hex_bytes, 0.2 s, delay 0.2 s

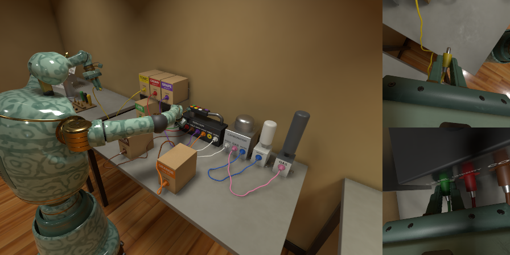R -49 672 1156, 11 80 59, 75 33 -57, 17. L -627 465 1272, 32 94 -12, -32 -1 -95, 17. Base. Camera 732, 2 51 86, 100 -4 0

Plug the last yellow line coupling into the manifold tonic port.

800800800800800800BE4800800800800800800FEF7FB8007FE
